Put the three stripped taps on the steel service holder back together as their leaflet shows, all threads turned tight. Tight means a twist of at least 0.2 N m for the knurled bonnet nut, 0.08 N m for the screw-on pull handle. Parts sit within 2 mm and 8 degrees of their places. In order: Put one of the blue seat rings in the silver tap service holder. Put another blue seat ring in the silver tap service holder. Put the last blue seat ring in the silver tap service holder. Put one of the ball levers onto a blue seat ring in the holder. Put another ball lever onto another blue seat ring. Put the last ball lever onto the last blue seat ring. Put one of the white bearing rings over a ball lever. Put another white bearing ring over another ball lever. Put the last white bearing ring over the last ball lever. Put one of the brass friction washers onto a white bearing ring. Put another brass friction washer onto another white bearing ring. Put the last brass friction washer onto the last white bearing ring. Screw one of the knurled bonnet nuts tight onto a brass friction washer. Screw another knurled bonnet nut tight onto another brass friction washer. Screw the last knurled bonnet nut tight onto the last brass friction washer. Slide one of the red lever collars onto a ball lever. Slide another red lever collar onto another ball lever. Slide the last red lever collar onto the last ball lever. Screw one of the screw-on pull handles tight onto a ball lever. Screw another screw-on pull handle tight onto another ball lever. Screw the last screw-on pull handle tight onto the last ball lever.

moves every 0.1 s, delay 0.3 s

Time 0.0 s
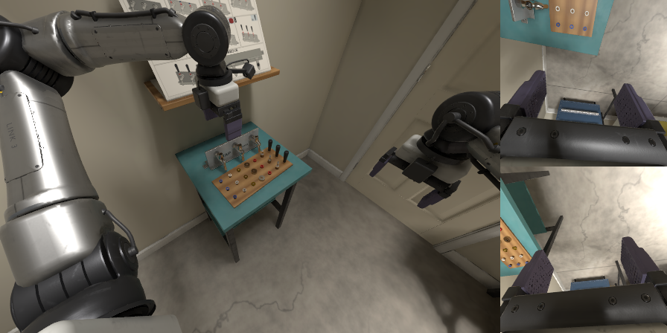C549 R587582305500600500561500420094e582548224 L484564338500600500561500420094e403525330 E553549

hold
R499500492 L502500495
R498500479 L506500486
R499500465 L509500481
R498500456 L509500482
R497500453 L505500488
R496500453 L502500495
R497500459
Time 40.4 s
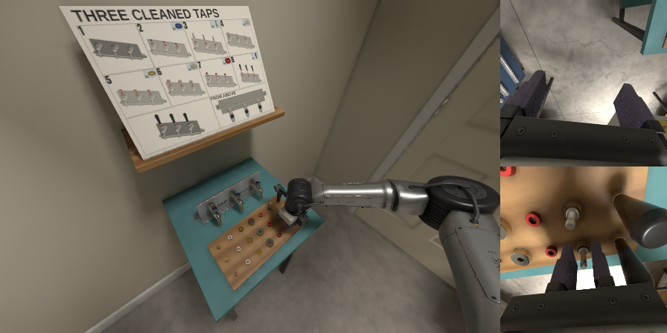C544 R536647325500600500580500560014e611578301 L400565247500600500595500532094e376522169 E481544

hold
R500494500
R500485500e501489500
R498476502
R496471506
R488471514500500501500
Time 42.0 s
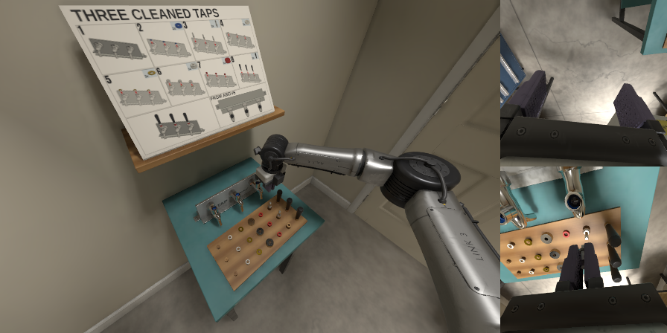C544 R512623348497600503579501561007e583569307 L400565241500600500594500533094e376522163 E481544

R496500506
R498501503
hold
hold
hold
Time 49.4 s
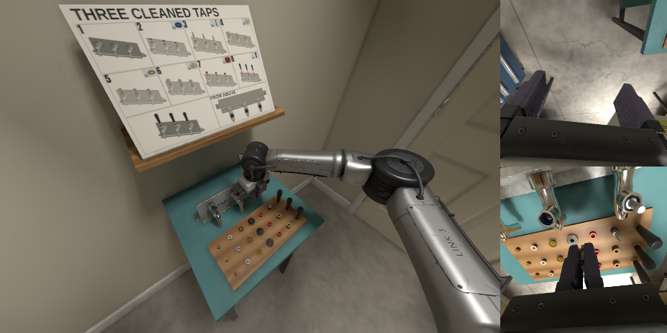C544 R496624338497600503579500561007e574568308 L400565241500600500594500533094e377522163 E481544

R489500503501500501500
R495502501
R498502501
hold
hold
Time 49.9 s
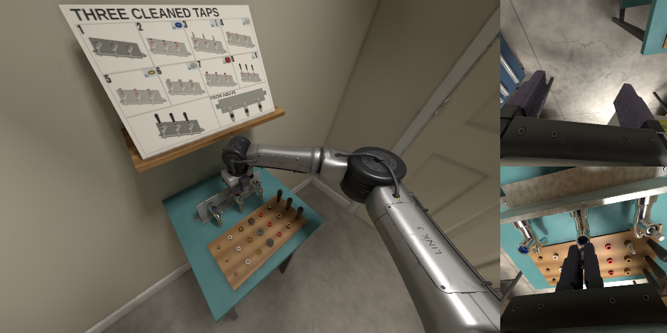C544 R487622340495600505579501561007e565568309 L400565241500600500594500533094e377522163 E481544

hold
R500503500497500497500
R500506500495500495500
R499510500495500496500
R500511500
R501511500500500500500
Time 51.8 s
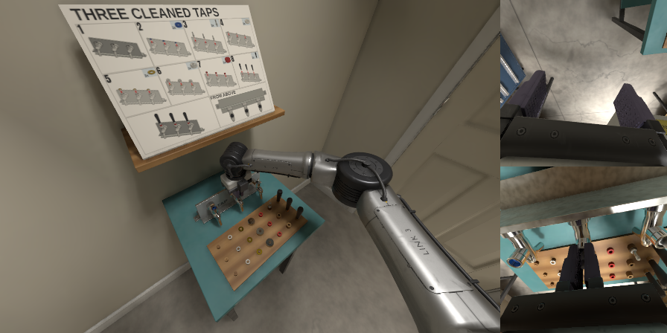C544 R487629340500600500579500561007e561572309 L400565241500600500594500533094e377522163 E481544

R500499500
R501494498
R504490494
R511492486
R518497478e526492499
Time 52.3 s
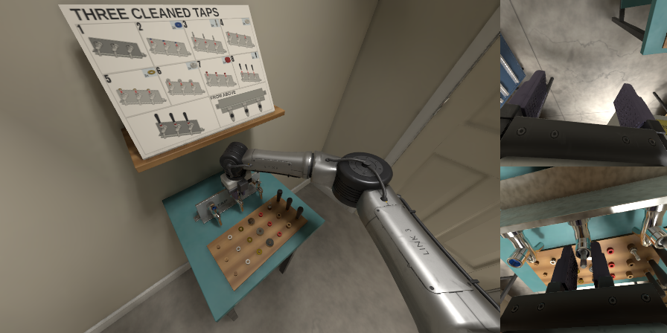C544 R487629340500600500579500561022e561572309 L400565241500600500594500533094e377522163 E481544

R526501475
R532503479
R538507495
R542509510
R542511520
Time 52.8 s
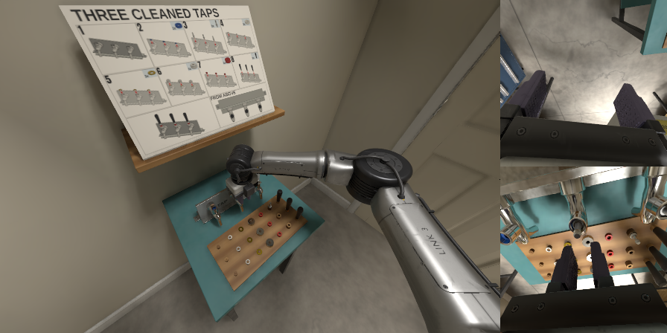C544 R495627332500600500579500561022e575569308 L400565241500600500594500533094e376522163 E481544

R537510521
R527508517
R518505512
R510503507
R506502504
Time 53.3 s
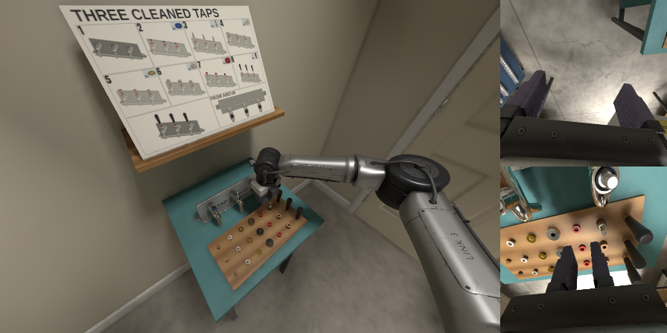C544 R515631338500600500579500561022e589572305 L400565241500600500594500533094e376522163 E481544

hold
hold
hold
R500508500
R500517500
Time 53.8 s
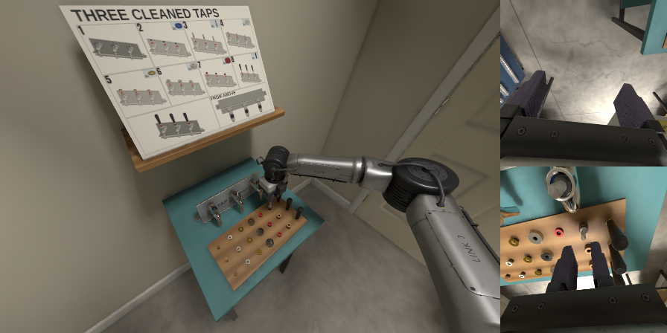C544 R519633340500600500579500561022e591573305 L400565241500600500594500533094e376522163 E481544

R501525500
R500527500
R500524500
R500518500e496506501
R500511500
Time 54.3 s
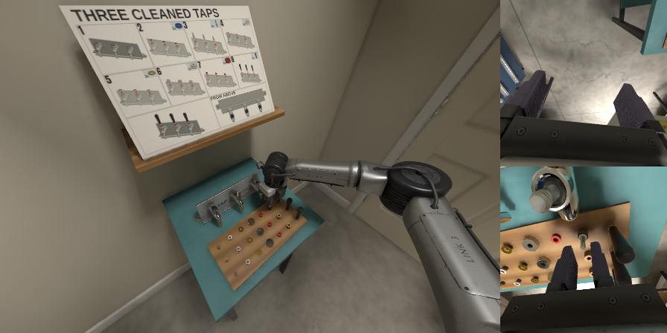C544 R519642340500600500579500561022e590577305 L400565241500600500594500533094e376522163 E481544

R500506500
R500504500
hold
R500501500
hold
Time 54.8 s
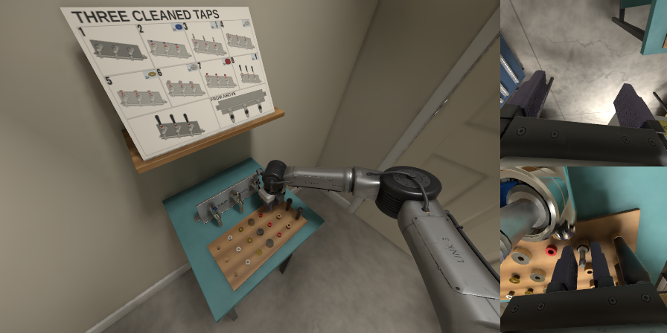C544 R520647345500600500580500560022e590579309 L400565247500600500595500532094e376522169 E481544

hold
R500500500500499500478
hold
hold
hold
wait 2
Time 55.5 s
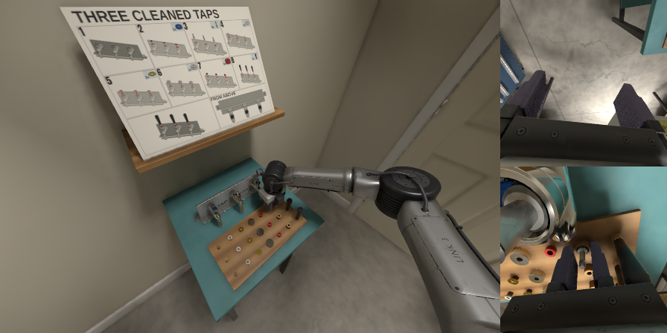C544 R520648345500600500579500561021e590579309 L400565247500600500595500532094e376522169 E481544

hold
hold
R500495500
R500486500
R498475499
R495466499
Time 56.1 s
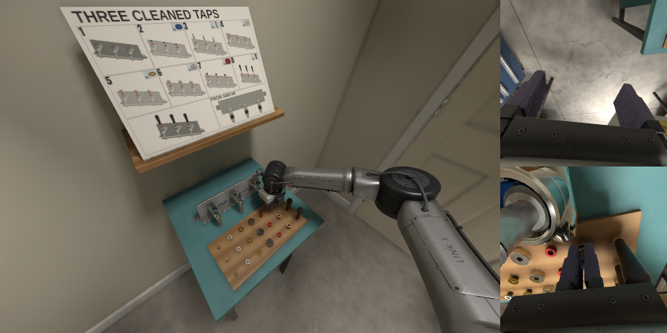C544 R520648345500600500579500561007e590579309 L400565247500600500595500532094e376522169 E481544

R485467496
R471474492500500501500
R458482488501500501500
R450485486
R448486485502500501500e460490506
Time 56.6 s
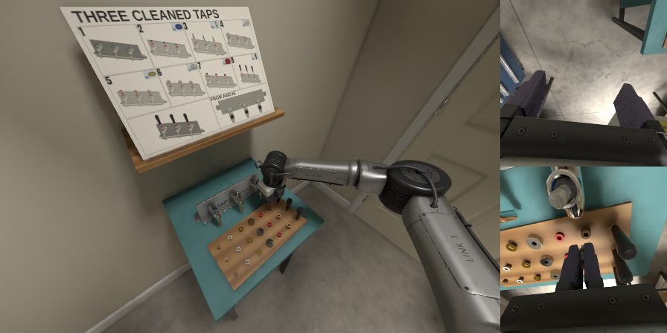C544 R516634344500600500579500561007e588573310 L400565247500600500595500532094e376522169 E481544

R447488485502500501500
R448487485502501502500
R448487485
R452489487501500501500
R459491489502500501500
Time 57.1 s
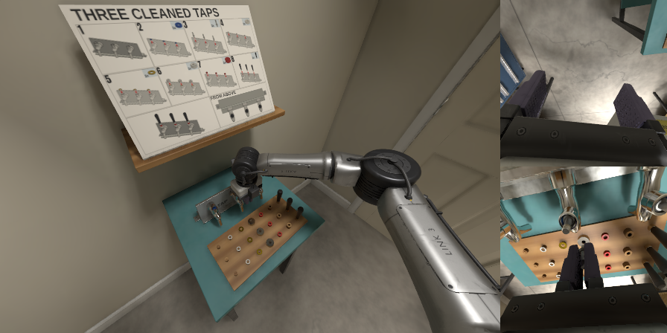C544 R490626332498600503579500561007e566569309 L400565241500600500594500533094e377522163 E481544

R469494491
R480498494501500501500
R489501497
R495503499
hold
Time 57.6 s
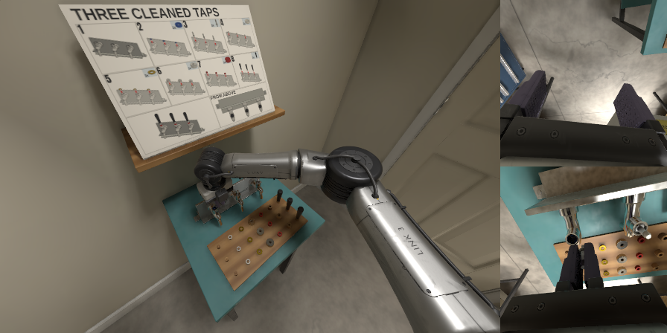C544 R470622326496600505579500561007e551567308 L400565241500600500594500533094e377522163 E481544

hold
hold
R500503501497500498500
R499506501494500496500
R499510500
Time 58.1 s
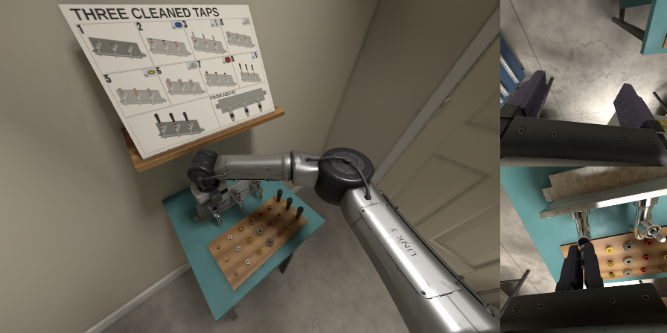C544 R467622325496600505579500561007e548568307 L400565241500600500594500533094e377522163 E481544

R500511499
R501511500
R500509500
R499507500
R499505500
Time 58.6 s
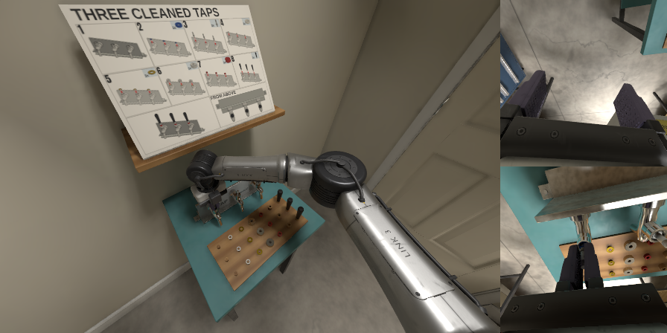C544 R467626325500600500579500561007e546571307 L400565241500600500594500533094e377522163 E481544

hold
hold
hold
R500500500500500500521
hold
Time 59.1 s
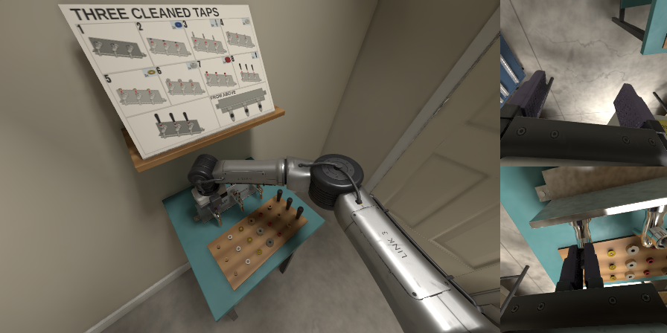C544 R466629325500600500579500561007e546572307 L400565241500600500594500533094e377522163 E481544

hold
hold
hold
hold
R501497499
R502491497
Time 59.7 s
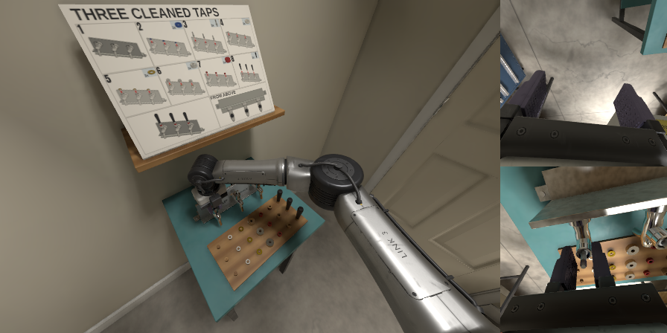C544 R466629325500600500579500561028e546572307 L400565241500600500594500533094e377522163 E481544

R505490494
R508494490
R514501483
R520506474
R527513467e529500503
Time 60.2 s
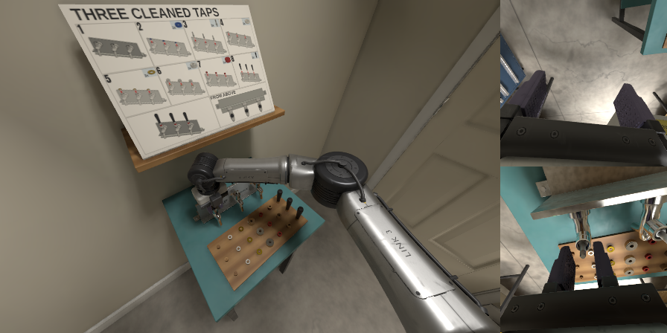C544 R468626323499600500579500561028e548570307 L400565241500600500594500533094e377522163 E481544

R531520462e530504503
R533524460e529507501 Le500498500
R532526459
R532527462499500499500
R529522465
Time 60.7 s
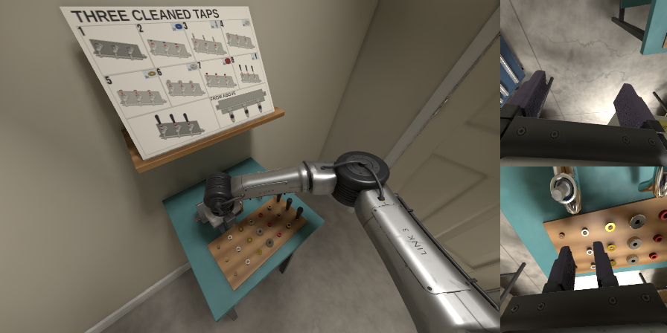C544 R482633311499600500580500560028e563572313 L400565247500600500595500532094e376521169 E481544

R523519472
R516514480
R511509488
R506505493
R503502496
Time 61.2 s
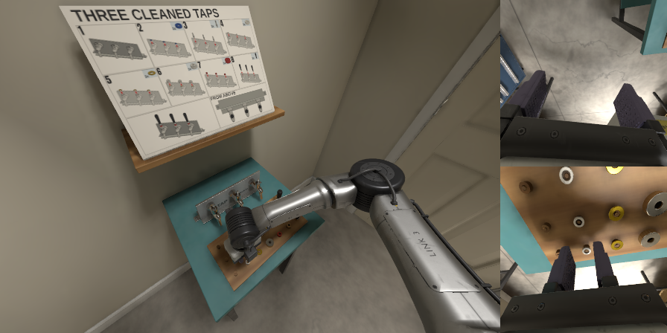C544 R494644291500600500579500561028e571577309 L400565241500600500594500533094e377522163 E481544

hold
R500500500
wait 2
R500507500
R500514501
R500514501
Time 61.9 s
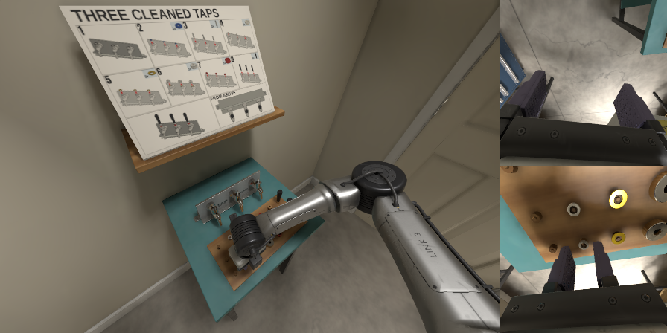C544 R497646288500600500579500561028e573578308 L400565241500600500594500533094e377522163 E481544

R500509500
R500505500
R500503500
hold
hold
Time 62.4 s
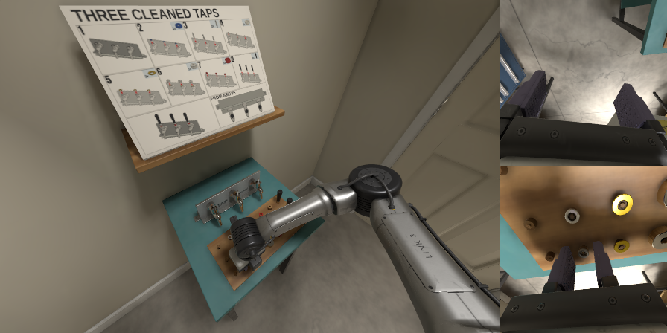C544 R497651289500600499579500561028e573582308 L400565241500600500594500533094e377522163 E481544

R500500500
hold
R500500500500500500496
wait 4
R500500500500500500496
hold
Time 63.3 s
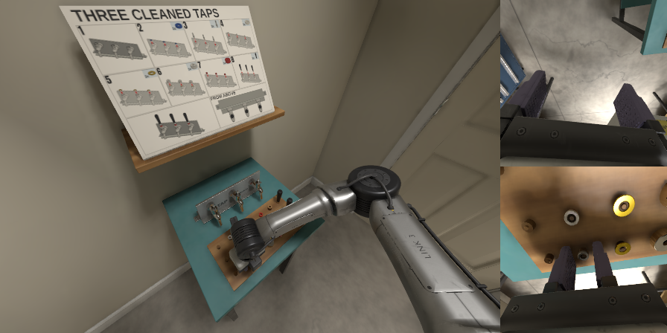C544 R497652289500600500579500561024e573582308 L400565241500600500594500533094e377522163 E481544

R500500500500500500496
hold
R500500500500500500496
hold
R500500500500500500496
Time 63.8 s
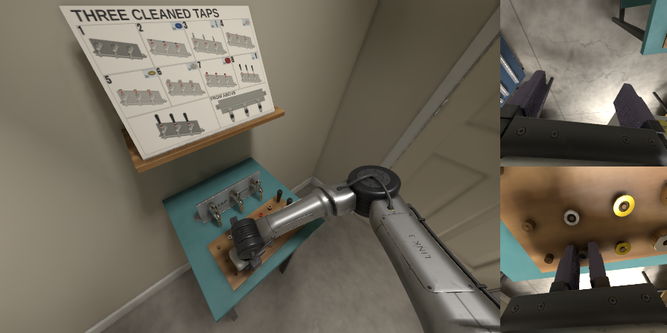C544 R497652289500600500579500561016e573582308 L400565241500600500594500533094e377522163 E481544

R500498500
R500490500
R499480501
R494475508
R487474517501500501500
R477473527e486482502
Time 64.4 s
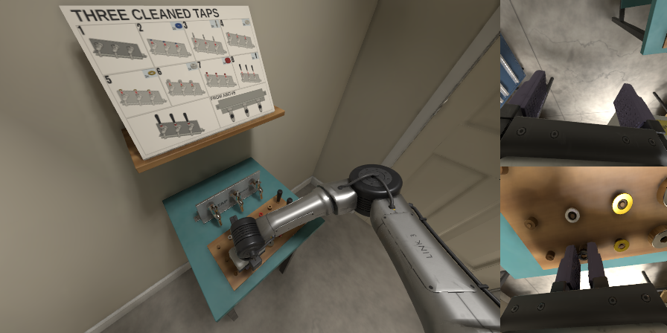C544 R497647289500600500579500561014e573580308 L400565241500600500594500533094e377522163 E481544

R471473535502500501500
R467473540502500501500
R466473541502500501500
R466472541502500502500
R467473540502500502500
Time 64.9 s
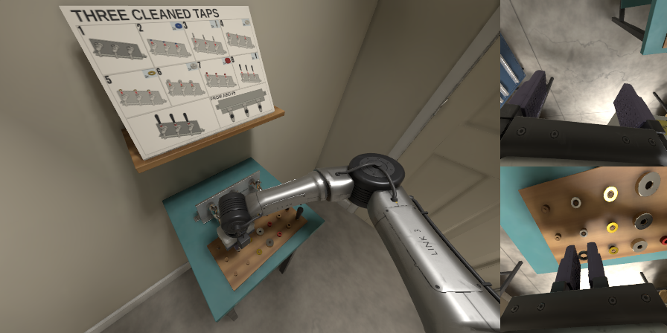C544 R486633308499600502580500560014e566571313 L400565247500600500595500532094e376521169 E481544

R471477536502500502500
R475484531502500501500
R483494522
R490502513
R496506506
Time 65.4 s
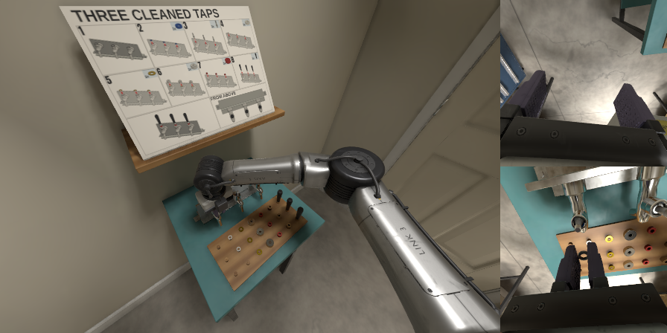C544 R470621327496600504580501560014e552567312 L400565247500600500595500532094e376521169 E481544

R498506502501500500500
hold
hold
hold
hold
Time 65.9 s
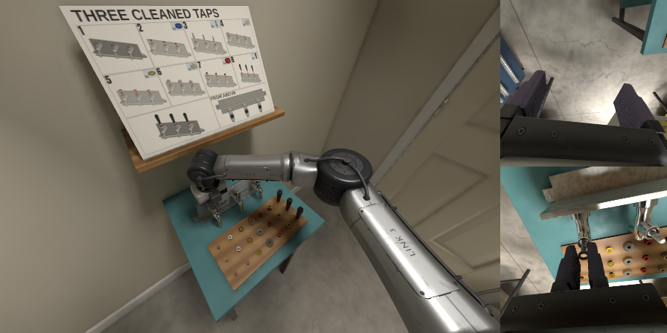C544 R467623331496600505580500560014e549568312 L400565247500600500595500532094e376521169 E481544

R500503500497500498500
R500506500495500496500
R500510500496500497500
R500511499498500499500
R500511499
R500510500
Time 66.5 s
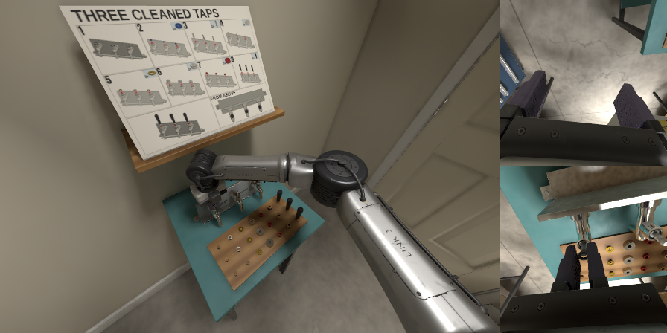C544 R467624331499600501580500560014e547569312 L400565247500600500595500532094e376521169 E481544

R500508500
R500505500
R500502500
hold
hold
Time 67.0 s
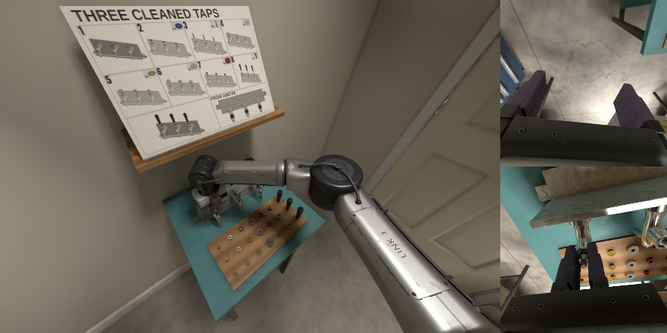C544 R467629330500600500580500560014e546572311 L400565247500600500595500532094e376521169 E481544

R500500500500500500514
hold
hold
hold
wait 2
R500499500
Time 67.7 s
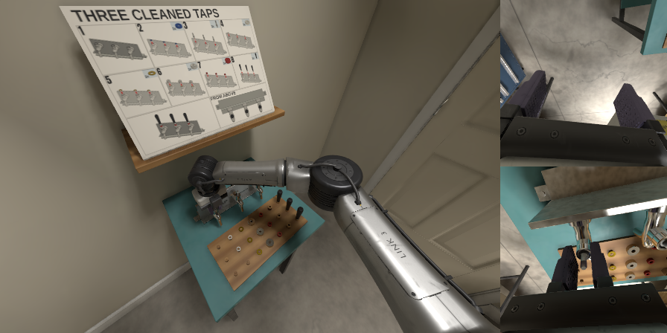C544 R467630331500600500580500560025e546572312 L400565247500600500595500532094e376521169 E481544

R501494498
R503489496
R507491492
R511498487
R517507478e518498503
R523513471e525499503
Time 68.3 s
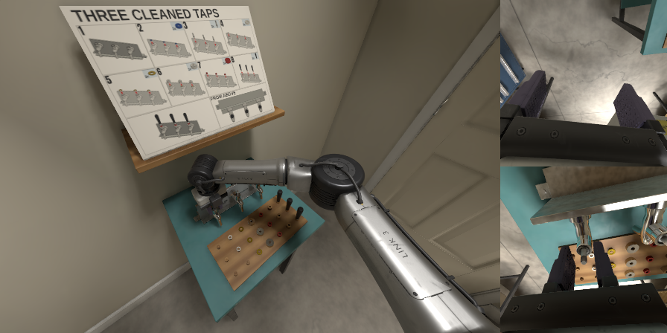C544 R468627330500600500580500560028e547571312 L400565247500600500595500532094e376521169 E481544

R528522467
R530530465
R528532467
R525529471
R518521479
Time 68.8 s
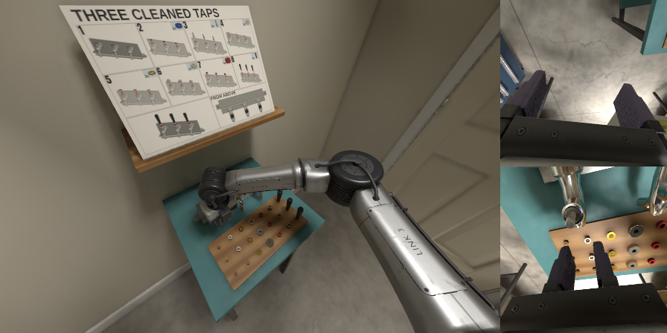C544 R478633311499600500579500561028e560573309 L400565241500600500594500533094e377522163 E481544

R512514485
R507508492
R504505495
hold
hold
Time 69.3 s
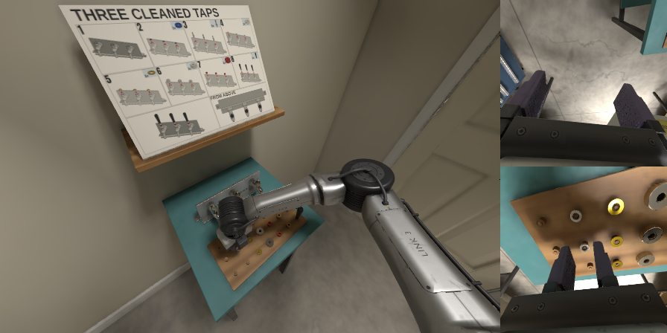C544 R488645299499600500579500561028e567578309 L400565241500600500594500533094e377522163 E481544

hold
R500507500
R500514499
R500514499
R499509499
R499505500
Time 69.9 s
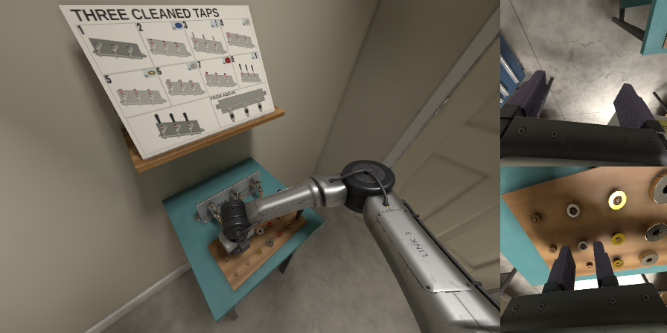C544 R489648299500600500579500561028e567580309 L400565241500600500594500533094e377522163 E481544

R500504500
hold
hold
hold
R500499500500500500496
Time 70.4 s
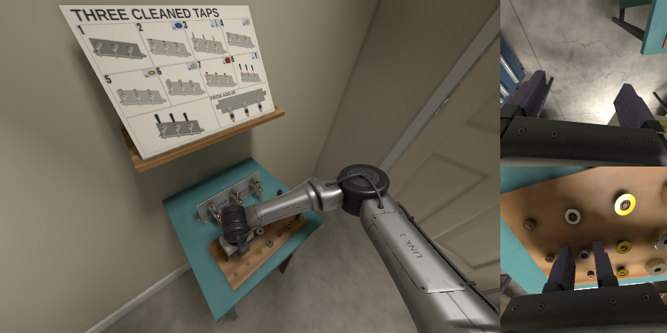C544 R488651298500600500579500561028e566582308 L400565241500600500594500533094e377522163 E481544

hold
R500500500
hold
hold
R500500500500500500496
hold
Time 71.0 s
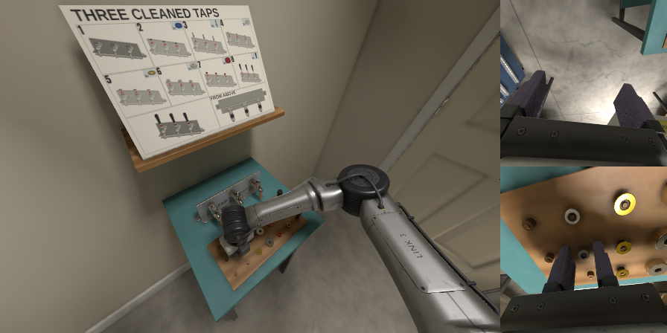C544 R489651298500600500579500561028e566581309 L400565241500600500594500533094e377522163 E481544

R500500500500500500496
hold
R500500500500500500496
hold
R500500500500500500496
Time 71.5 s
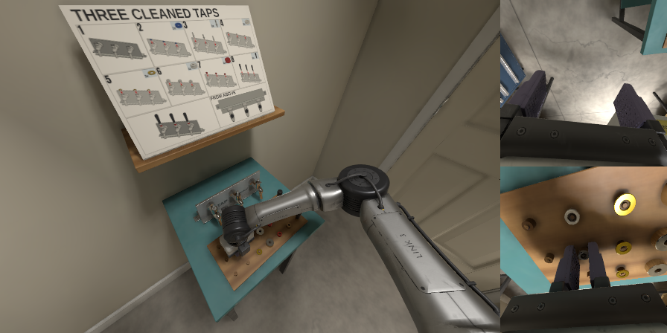C544 R489651298500600500579500561016e566582309 L400565241500600500594500533094e377522163 E481544

R500498500
R500490500
R500481502
R499475509
R499473518
R499473530501500500500
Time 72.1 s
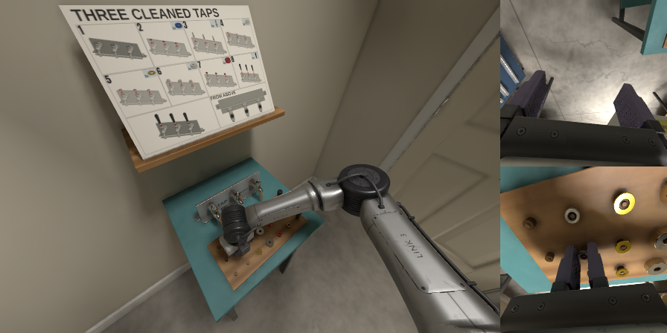C544 R489649298500600500579500561014e567579309 L400565241500600500594500533094e377522163 E481544

R498473541502500501500
R498473547502500501500
R498472549502500502500e498485500
R498471548502500501500e495485500
R498472547503501501500e492488500
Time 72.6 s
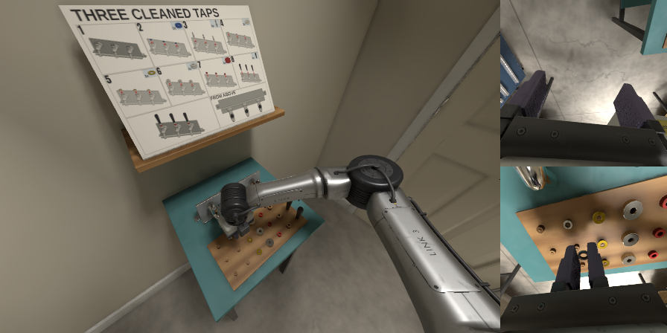C544 R488635312499600501579500561014e568572309 L400565241500600500594500533094e377522163 E481544

R498478541e493491499
R498486533502500501500e491496500
R499494523e493498500
R499503514
R500506506
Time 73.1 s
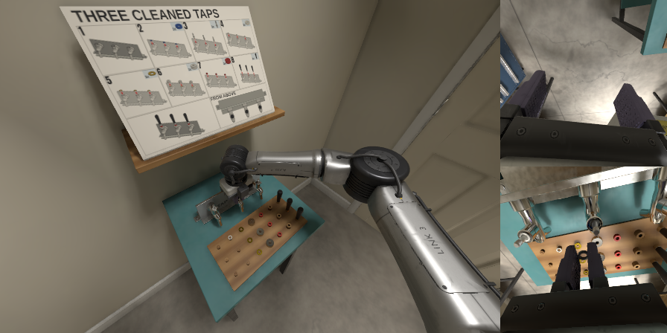C544 R488622340497600504580500560014e566567313 L400565247500600500595500532094e376522169 E481544

R500504501
R500502500
hold
hold
R500503500497500498500
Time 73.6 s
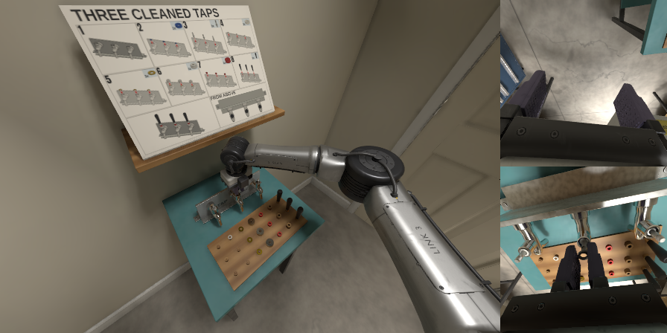C544 R486623341496600505579500561014e564568309 L400565241500600500594500533094e377522163 E481544

R501507500495500496500
R500510500495500497500
R500511500
R500512500
R500510500
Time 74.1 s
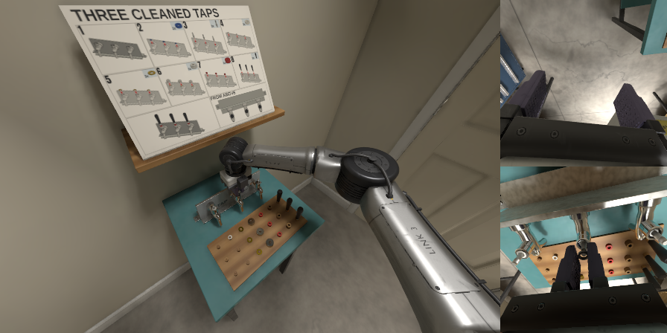C544 R486625341500600501579500561014e562569309 L400565241500600500594500533094e377522163 E481544

R500507500
R500505500
hold
hold
hold
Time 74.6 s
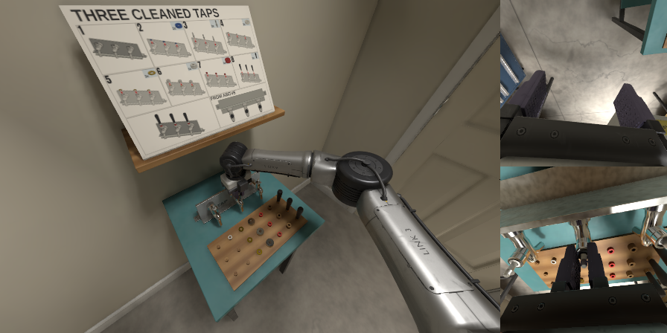C544 R486630340500600499579500561014e561572309 L400565241500600500594500533094e377522163 E481544

R500500500500500500514
hold
hold
hold
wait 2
R501497499
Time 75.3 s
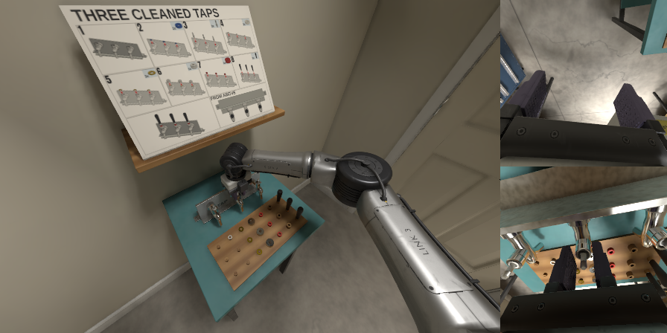C544 R486630340500600500579500561028e561572309 L400565241500600500594500533094e377522163 E481544

R502492497
R505490494
R507494489
R508502481
R506510470
R500519462
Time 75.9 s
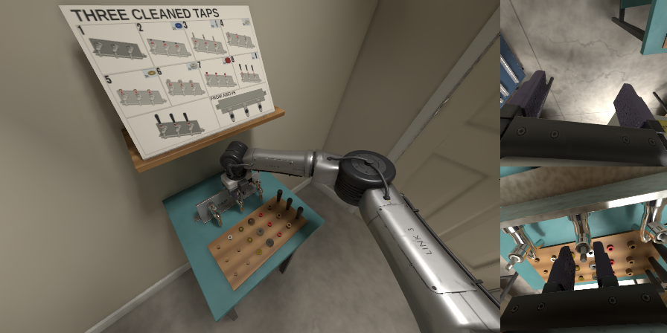C544 R488627339500600500579500561028e564570309 L400565241500600500594500533094e377522163 E481544

R489527457
R482530459
R480529462
R484524469
R489517478e486505500
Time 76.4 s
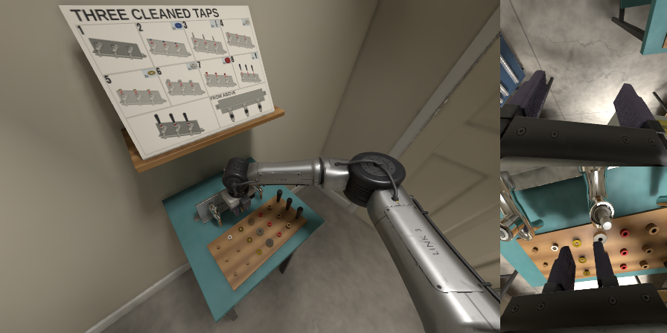C544 R487636322500600500579500561028e565575309 L400565241500600500594500533094e377522163 E481544

R493511487e492502500 Le500500500
R496505493
R498502496
hold
hold
